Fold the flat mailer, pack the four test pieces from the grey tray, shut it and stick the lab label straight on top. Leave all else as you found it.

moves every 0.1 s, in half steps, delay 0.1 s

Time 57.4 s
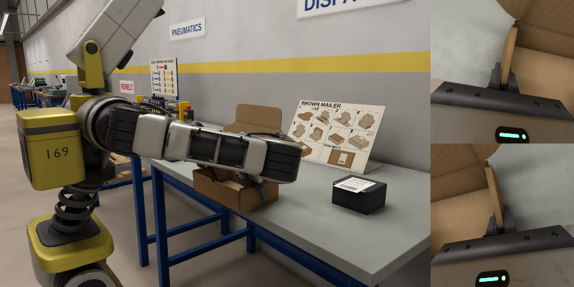C513 R535598485538588528559500419009e528541399 L499599536537589527558500419009e416559556

hold
hold
R515492514500498502507 L510486508502500500507
R529484527 L522474523502496500500
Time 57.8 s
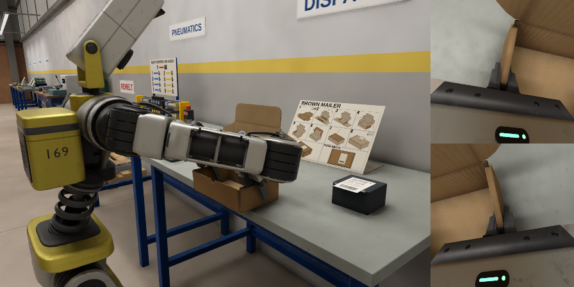C513 R535597485539588528559500419009e529541400 L499599536537589527558500419009e416559556

R542484541498498502500 L539476540
R552490552 L552484554
R559494561 L559490561
R562498562 L562494562
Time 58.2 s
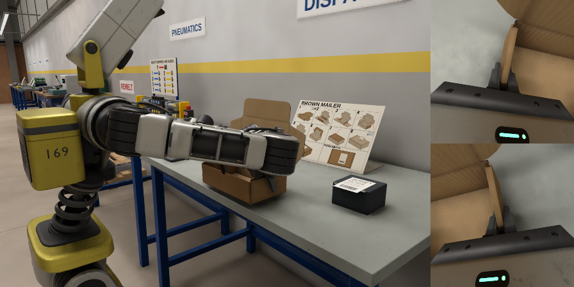C513 R544594494537588529561500420009e529540406 L507594544536589528560501420009e420556555

R560502563 L560498563
R560504563500504498500 L560500563
R557504559 L557502559
R552508554 L552504554
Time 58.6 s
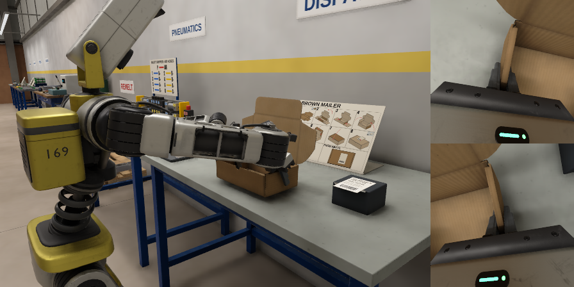C513 R558594510537589528560501420009e527540421 L521595560536589528560501420010e429552552

R544514543 L544512541
R534520531 L532516531
R517524515 L517520515
R505524505 L507520505500502498500
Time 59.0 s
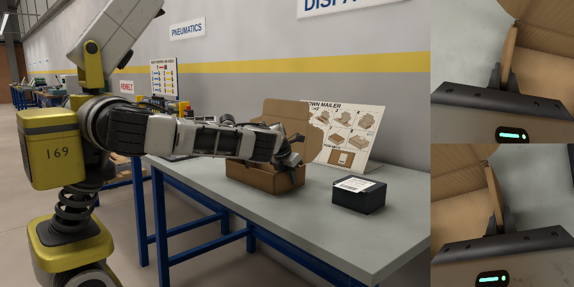C513 R566597518537589528560501420009e523541434 L529597568536589528560501420010e437549547

R502524498 L502520500
R502532498 L502526498
R502538498 L502534498
R502542498 L502540498500502500500
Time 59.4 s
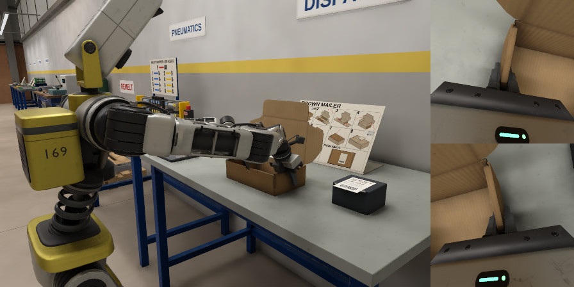C513 R567599519538588529560500420010e522542436 L529599569537588529560500420010e438550546

R502548500 L502546498
R502552500 L502552500
hold
R504550499 L502550500
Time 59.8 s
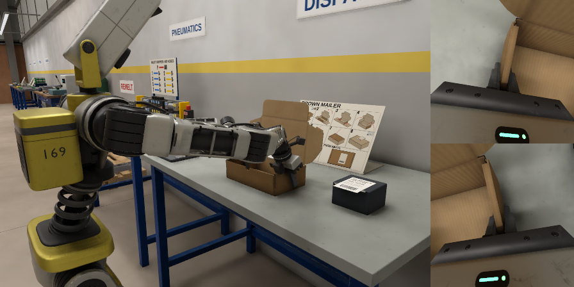C513 R566600518536589527560500420010e521542438 L529600569536589528560501420010e439550545

hold
hold
hold
hold
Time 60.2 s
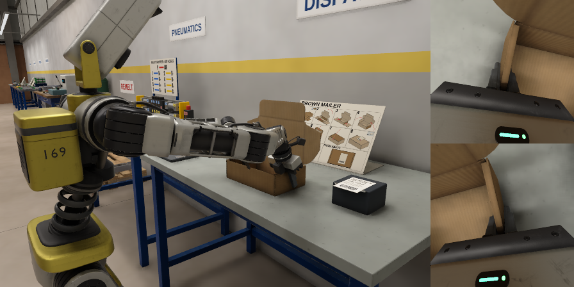C513 R566600518535590526560500420010e520542438 L529600569535590527560500420010e439550545

R506532501505502493520 L504532501503504495520
R506518501 L504518501
R506502501 L505502503
R504484499 L501484504
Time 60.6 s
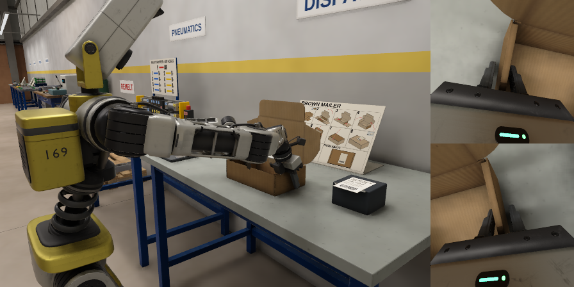C513 R566600518534590526560501420030e521542438 L529600568535590526559500419030e439550545

R492458491503502493500 L489458496
R479434483502500498500 L477434484502498498500
R470424477500500500500 L468424477500498500500
R466428469498500502500 L461430476499500504500
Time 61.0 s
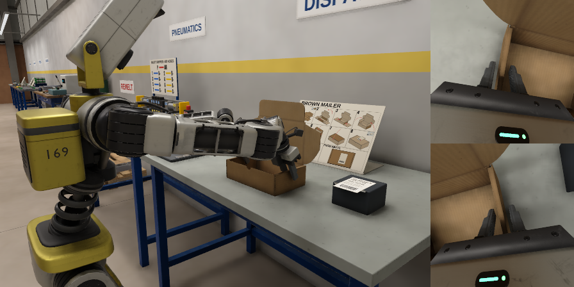C513 R564592516536589527559500420030e524539432 L527592566537589527559500420030e435548550

R458442455497500505500e520466452 L445444473495500507500
R448460436495500507500 L424460471493500507500
R439476417493500509500 L403476466493500509500
R431486407492500512500 L388488465492500512500
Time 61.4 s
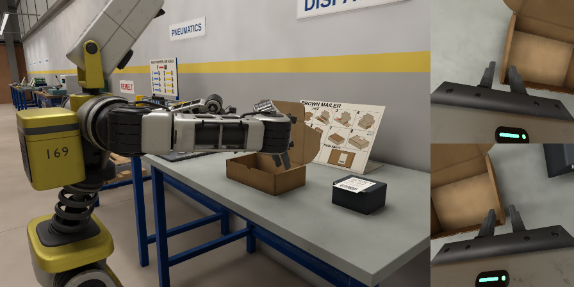C513 R555579506534591525560500420030e528532421 L515579561534591525559500419030e427545556

R427490399490500512500 L384492463490500512500
R427490399490500514500 L382492462490500512500
R429490399490500514500 L382490462492500514500
R427492397490500512500 L382490462492500514500
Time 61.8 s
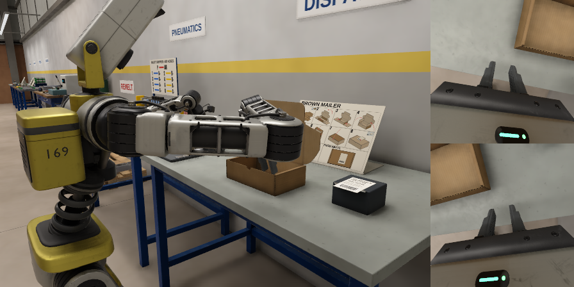C513 R538575483526595520560500420030e530531403 L487575551526595519559500419030e410546563

R427490397490500512500 L382490462490498514500e422474520
R427488399490500512500 L382490462490498514500e416468519
R427488399490500512500 L382488464490500512500
R433490406492500512500e475486427 L390490464492500512500
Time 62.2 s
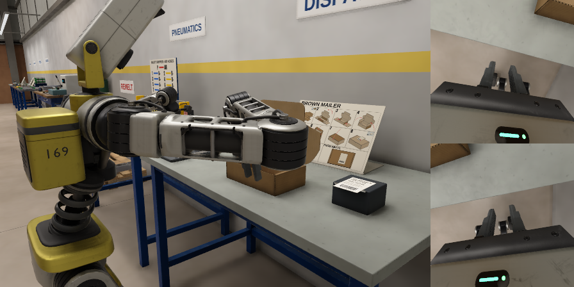C513 R524573464519597514560500420030e528529385 L465573544519597515559500420030e393542567

R459494440493500509500 L431494478493500509500
R486500478 L476498492
hold
hold
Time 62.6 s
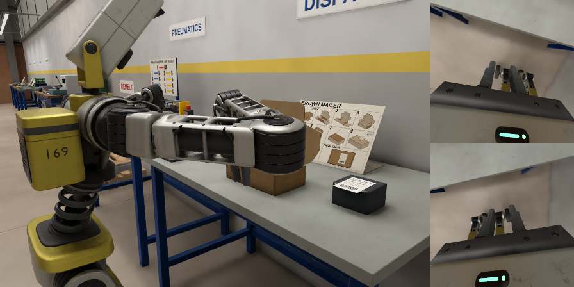C513 R515572451514598511560500420030e524527375 L450572539514598511559500419030e382539567

hold
hold
R498500500
L498500500
hold
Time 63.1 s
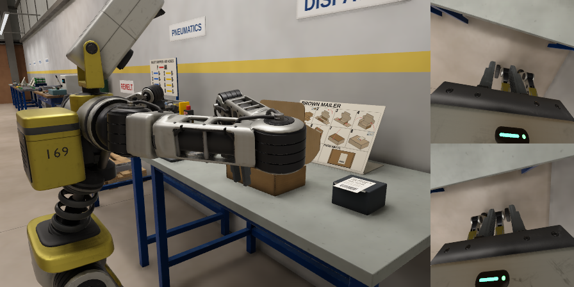C513 R515572450514599510560500420030e524527375 L450572539514599510559500419030e382539567

hold
hold
B504500500
B515500500
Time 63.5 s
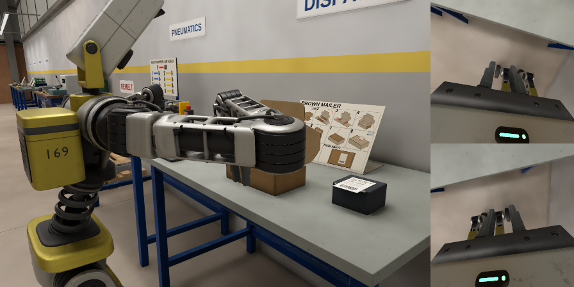C513 R515572451514599510560500420030e524527375 L450571539514599510559500419030e382539567

B530500501
B543500501
B552500500
B556500500
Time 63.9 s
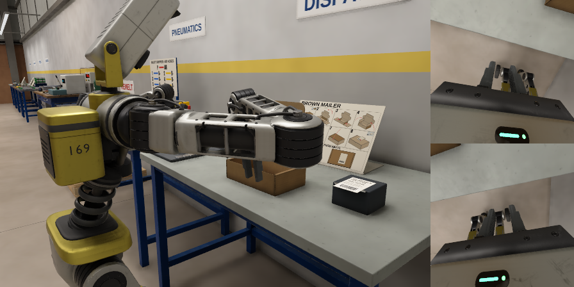C513 R526572459514599510560500420030e534527382 L461571548514598510559500420030e391539574

B554500501
B547500501
B536500500
B522500500
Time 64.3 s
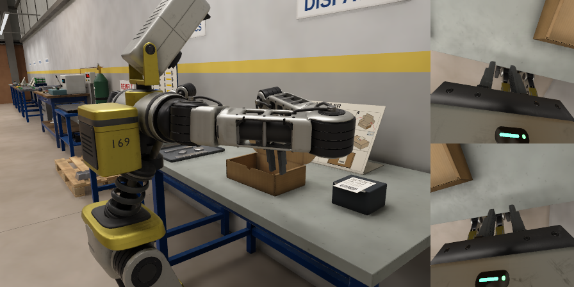C513 R543572472513599510560500420030e552527397 L477572560513599510560500420030e410539588

hold
hold
L493500554503490495514 B500500500
L493504611507478493527
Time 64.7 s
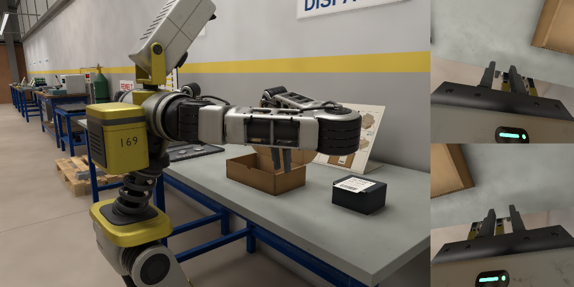C513 R547572475514599510560500420030e557527400 L481571564514598511560500420034e414539591

L491508636507474493500
L489506632509474492514
L487502632511474492500
L489506634511474492506
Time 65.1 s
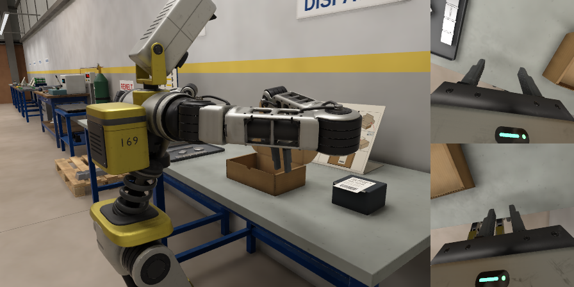C513 R547572475514599510560500420030e557527400 L480573593516597519574501433071e402536589

L491512632509476492500
L490520630511476492500
L490528630511474492500
L490534628511474494500
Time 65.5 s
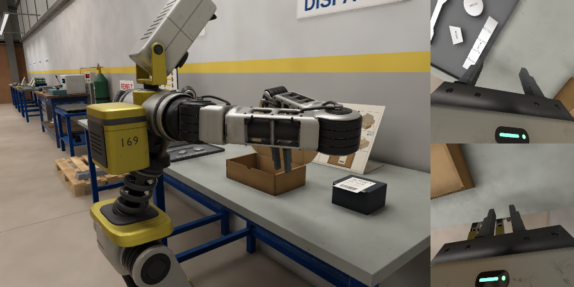C513 R548572475514599510560500420030e557527400 L477576622517594529586500448077e398535589

L490538628511474496500
L492538627513474496500
L492536627513474494500
L492534617511476494500
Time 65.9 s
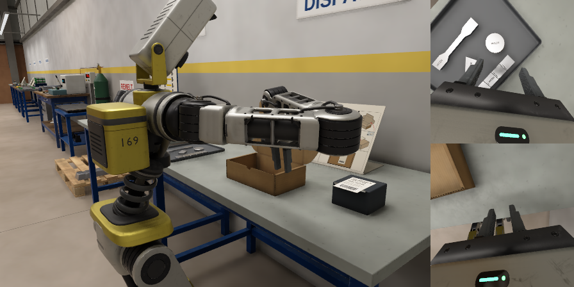C513 R548572475514599510560500420030e557527400 L475583646514592538593501464077e405539590

L494522572508486497500
hold
L500498502
hold
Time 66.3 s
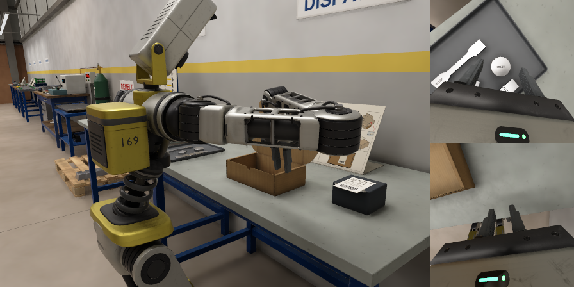C513 R548572475514599510560500420030e557527400 L473588662512589544597500474077e413542591

L502508502
L505540505
L508570509
L505564507500500502500
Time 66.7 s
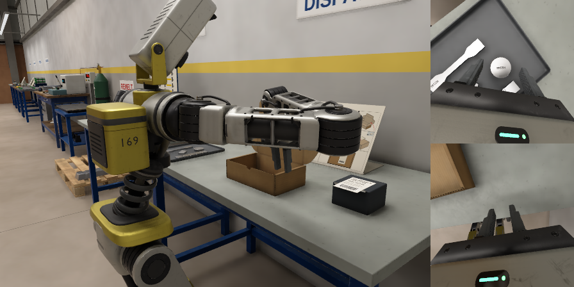C513 R548572475514599510560500420030e557527400 L474593663512589544597500474077e414543591

L500540502
L500520498
L500512500
hold
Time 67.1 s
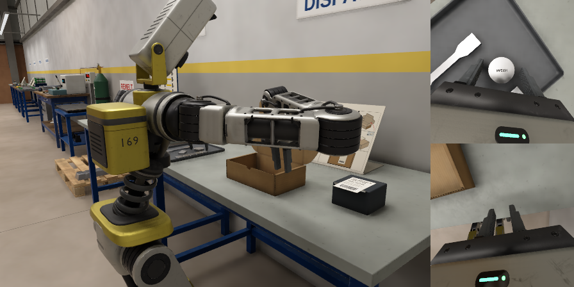C513 R548572475514599510560500420030e557527400 L474602664511589544597501475077e416547590

hold
L500500498500500500460
L500500500500500500460
L500500500500500500460
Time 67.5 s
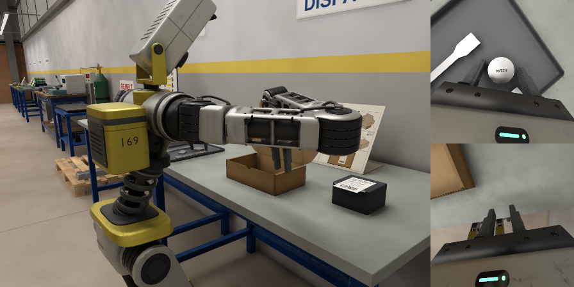C513 R548572475514599510560500420030e557527400 L474602664511589544597501474055e416547590

L502500500500500500490
L500500500500500500490
L500500500500500500490
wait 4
L500478500
L501456496e489478504
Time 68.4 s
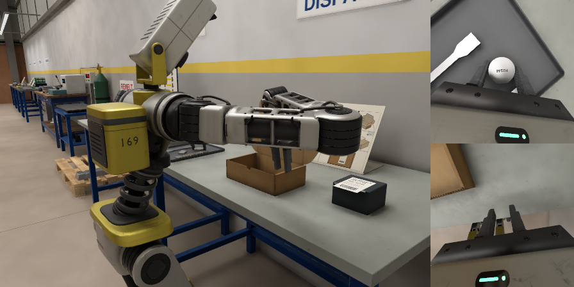C513 R548572475514599510560500420030e557527400 L474602664511589544597501475053e416547590

L508440476500502498500
L517442448500506500500
L530456416500512500500
L539470388500516500500
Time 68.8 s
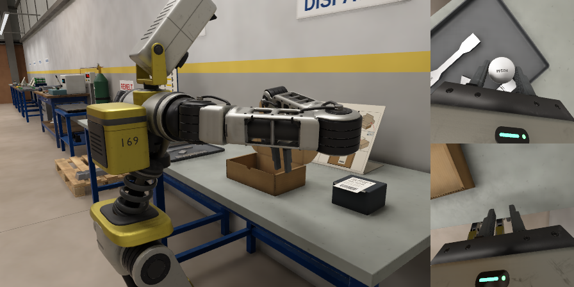C513 R548572475514599510560500420030e557527400 L476592660512589544596500473053e412542591

L543478375498518500500
L545478372498518500500
L545478372498518500500
L544480370498518500500
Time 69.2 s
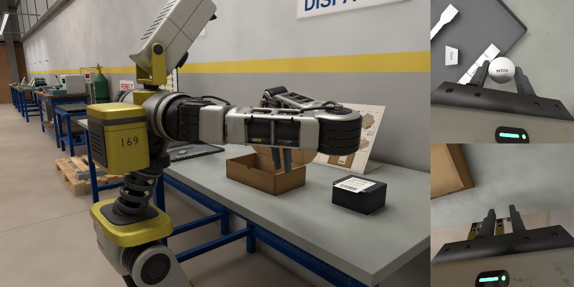C513 R548572475514599510560500420030e557527400 L484586636517589543592500462053e406541590

L547480372498518500500
L547478372500518500500
L547478372500518500500e554510505
L551480373498518500500e570510504
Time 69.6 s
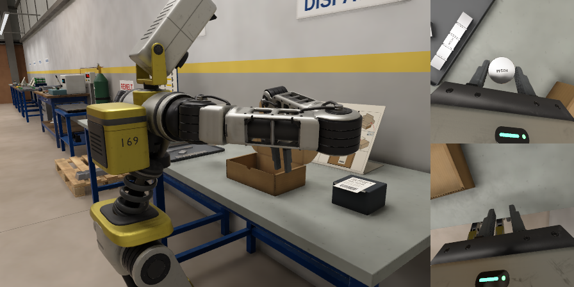C513 R548572475514599510560500420030e557527400 L495580605523589540586501448053e412543590

L562488379498518500500
L573496386500518500500
L583500392500518500500
L590500397500518500500
